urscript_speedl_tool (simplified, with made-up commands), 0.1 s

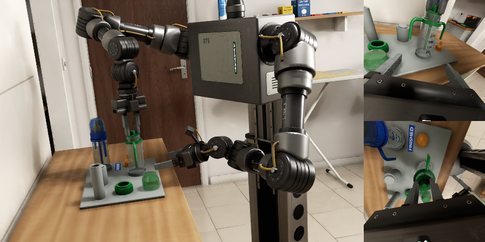R -205 350 1380, 0 100 0, 85 0 53, 28. L -99 454 1340, -90 26 34, 35 0 94, 110. Camera 517, -2 23 97, 100 9 0

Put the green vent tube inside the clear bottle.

right: speedl(in_tool([0.000, 0.000, -0.090, 0.00, 0.00, 0.00]), a=5)
right: rq_move(191)
left: speedl(in_tool([0.000, 0.000, 0.000, 0.00, 0.00, 0.00]), a=5)
left: rq_move(0)
